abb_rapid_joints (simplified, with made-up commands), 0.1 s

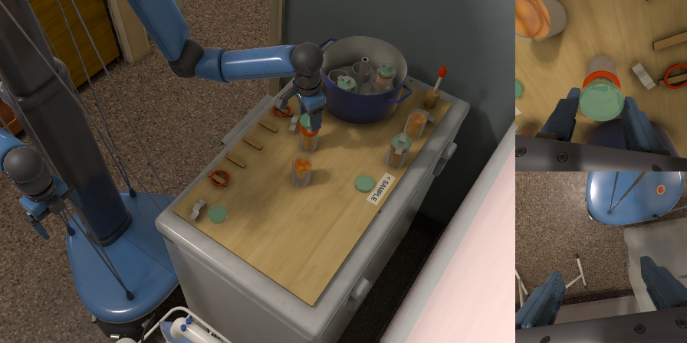R joints 0 -44 139 0 -95 0, 174 -215 953, 0 0 -100, 0 100 0, 94. L joints 20 15 96 -5 -105 39, 505 387 984, 6 11 -99, -87 50 0, 52. Torso joints 807. Base. Camera 922 -407 2000, -34 46 -82, 81 59 -1
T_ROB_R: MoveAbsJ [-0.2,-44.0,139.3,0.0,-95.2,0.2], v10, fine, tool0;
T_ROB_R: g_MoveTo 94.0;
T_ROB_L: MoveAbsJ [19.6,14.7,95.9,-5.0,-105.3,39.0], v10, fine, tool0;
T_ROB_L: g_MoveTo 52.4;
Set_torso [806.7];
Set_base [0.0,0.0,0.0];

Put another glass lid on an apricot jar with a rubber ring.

T_ROB_L: MoveAbsJ [19.7,14.6,95.5,-4.9,-104.8,38.5], v20, fine, tool0;
T_ROB_L: g_MoveTo 42.6;
Set_base [-0.2,-0.1,0.0];
